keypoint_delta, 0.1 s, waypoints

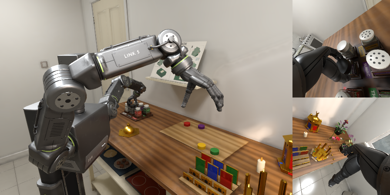R 151 192 534, 0 100 0, 96 0 -28, 81, tips 13 -10 103, 18 89 104, 3 90 105, -11 90 102, -24 88 86. L -145 540 1570, 0 100 0, 89 0 -45, 54, tips 13 -6 104, 20 -72 105, 6 -72 105, -8 -34 56, -18 -33 50. Base. Camera 1491, -1 29 96, 100 5 0

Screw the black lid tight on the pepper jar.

R500500500 L500501500481500505517500496t500489500i500511500m500511500r500500499l500500500 B500500500
